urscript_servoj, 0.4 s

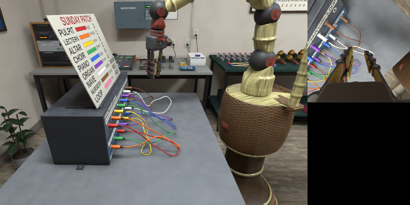R joints 4 7 24 85 -6 60 66, 614 -67 219, 4 -10 -99, -92 -38 0, 32. Torso joints 183. Base. Camera 897 823 494, -27 -87 -42, -95 30 -1
servoj([0.0720, 0.1274, 0.4166, 1.4917, -0.1108, 1.0537, 1.1573])
rq_move(192)
set_torso([0.183])
set_base([0.000, 0.000, 0.0000])

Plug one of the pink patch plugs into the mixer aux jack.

servoj([0.1792, 0.1426, 0.4532, 1.5114, -0.1487, 1.0407, 1.6453])
set_base([0.000, 0.000, 0.0001])
